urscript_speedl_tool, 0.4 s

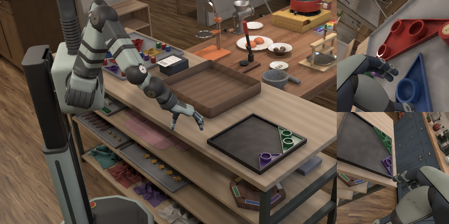R -10 834 1227, 0 100 0, 100 0 9, 81, tips 13 -10 103, 18 89 104, 3 90 105, -11 90 102. L -403 994 2360, 0 100 1, -34 1 -94, 50, tips 12 -8 104, 20 -70 105, 5 -70 105, -9 -34 55. Base. Camera 1039, -5 53 85, 100 9 0

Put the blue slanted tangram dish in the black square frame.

speedl(in_tool([0.000, 0.000, 0.000, 0.00, 0.00, 0.00]), a=5) # right
rq_move(0) # right
set_thumb([0.000, 0.000, 0.000]) # right
set_index([0.000, 0.000, 0.000]) # right
set_middle([0.000, 0.000, 0.000]) # right
set_ring([0.000, 0.000, 0.000]) # right
speedl(in_tool([-0.002, 0.000, 0.035, 0.00, 0.00, 0.00]), a=5) # left
rq_move(97) # left
set_thumb([0.000, 0.000, 0.000]) # left
set_index([0.000, 0.000, 0.000]) # left
set_middle([0.000, 0.000, 0.000]) # left
set_ring([0.000, 0.000, 0.000]) # left
set_base([0.000, 0.000, 0.000])
